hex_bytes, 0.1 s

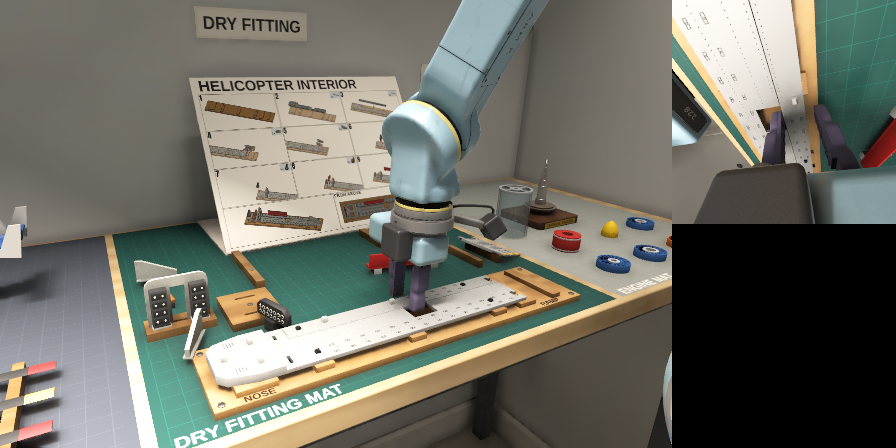R 94 260 494, -3 100 -1, -47 -1 88, 30. Camera 287, 0 32 95, 100 -1 0

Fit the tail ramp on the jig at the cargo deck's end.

8067F67DA800800800944
